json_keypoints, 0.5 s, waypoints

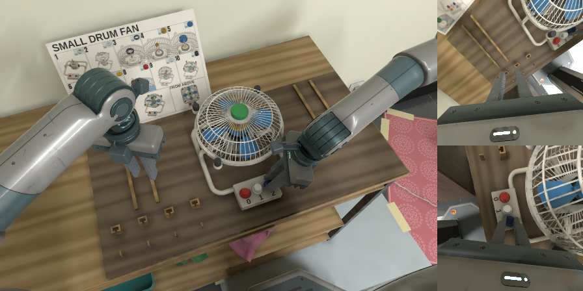R 447 20 54, 12 32 -94, 94 -34 0, 21. L 502 318 219, 0 0 -100, -50 -86 0, 29. Base. Camera 150 250 849, 49 -15 -86, -33 -94 -2
{"right": {"points": [432.7, -18.7, 166.5, 427.9, 26.6, 53.6, 466.1, 12.7, 53.8]}, "left": {"points": [502.3, 318.9, 339.3, 490.2, 297.3, 219.3, 514.7, 339.5, 219.2]}, "base": [0.0, 0.0, 0.000]}

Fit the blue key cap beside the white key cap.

{"right": {"points": [433.2, -18.5, 169.3, 420.9, 29.8, 56.7, 473.1, 10.8, 56.6]}, "left": {"points": [500.7, 319.2, 340.5, 489.4, 297.3, 220.6, 513.9, 339.5, 220.5]}, "base": [0.0, -0.1, 0.000]}
